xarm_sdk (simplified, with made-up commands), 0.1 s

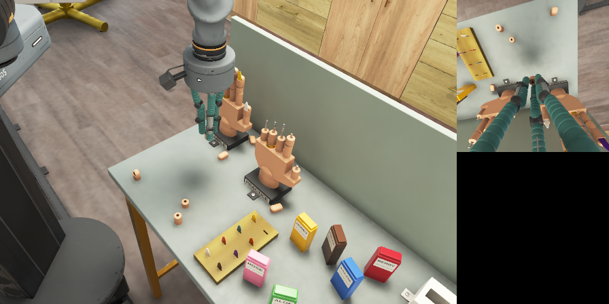R 536 58 152, 0 0 -100, -97 23 0, 16. Base. Camera 625 -529 682, -5 70 -71, 99 11 4
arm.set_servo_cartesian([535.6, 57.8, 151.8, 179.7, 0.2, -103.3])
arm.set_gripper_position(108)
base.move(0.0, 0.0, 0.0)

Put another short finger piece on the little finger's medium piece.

arm.set_servo_cartesian([580.3, 59.8, 183.8, 180.1, 0.1, -103.2])
arm.set_gripper_position(71)
